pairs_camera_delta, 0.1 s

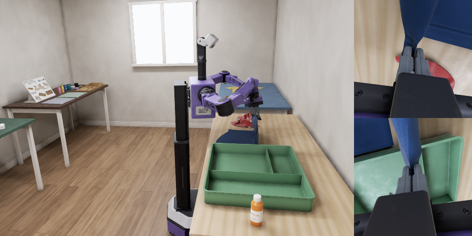R 520 -17 1869, 23 94 25, 95 -17 -25, 6. L 606 -34 2311, 23 94 25, -95 17 25, 7. Base. Camera 831, -4 -95 -30

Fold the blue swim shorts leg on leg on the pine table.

R: position x=+15 y=-2 z=+2 rotation rx=+0.0 ry=-0.5 rz=-0.1 grip=+1 | L: position x=+12 y=-2 z=+4 rotation rx=+0.0 ry=-0.4 rz=-0.2 grip=-1 | base forward=-9 left=+0 turn_left=-0.4
